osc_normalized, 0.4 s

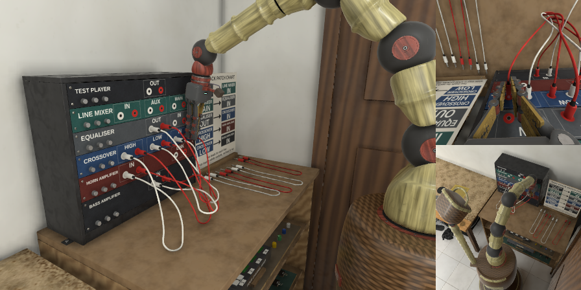R 669 -269 222, 17 -7 -98, 36 93 -1, 12. Base. Camera 397 724 461, 18 -95 -27, -98 -18 0

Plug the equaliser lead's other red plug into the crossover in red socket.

[0.109, -0.038, 0.010, 0.000, 0.000, 0.000, 1.00, -0.002, 0.001, 0.000]
